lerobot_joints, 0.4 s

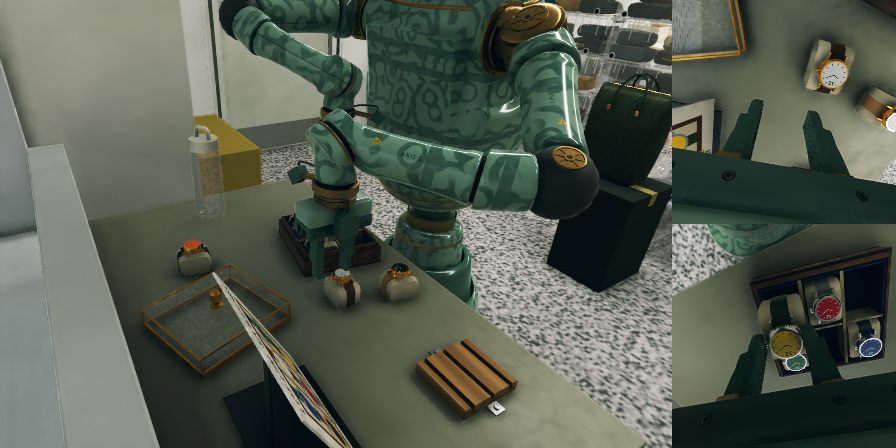R joints 100 11 -110 125 -126 86 100, 290 -13 134, 0 1 -100, 17 99 1, 36. L joints 61 49 -64 109 105 -116 2, 453 239 113, 1 -1 -100, -100 0 -1, 41. Torso joints 313. Base. Camera 782 761 539, -47 -73 -49, -85 52 3
{"right_j1.pos": 99.9, "right_j2.pos": 10.9, "right_j3.pos": -110.1, "right_j4.pos": 125.3, "right_j5.pos": -125.6, "right_j6.pos": 86.1, "right_j7.pos": 100.4, "right_grip.pos": 32, "left_j1.pos": 61.4, "left_j2.pos": 48.5, "left_j3.pos": -63.7, "left_j4.pos": 109.2, "left_j5.pos": 105.4, "left_j6.pos": -115.6, "left_j7.pos": 2.5, "left_grip.pos": 37, "t1.pos": 313.3, "forward.pos": 0.0, "left.pos": 0.0, "turn_left.pos": 0.0}

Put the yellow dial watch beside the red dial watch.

{"right_j1.pos": 98.3, "right_j2.pos": 10.8, "right_j3.pos": -111.4, "right_j4.pos": 123.8, "right_j5.pos": -126.4, "right_j6.pos": 85.2, "right_j7.pos": 99.8, "right_grip.pos": 31, "left_j1.pos": 61.4, "left_j2.pos": 48.6, "left_j3.pos": -63.7, "left_j4.pos": 109.2, "left_j5.pos": 105.4, "left_j6.pos": -115.6, "left_j7.pos": 2.5, "left_grip.pos": 37, "t1.pos": 313.3, "forward.pos": -0.1, "left.pos": -0.2, "turn_left.pos": 0.0}
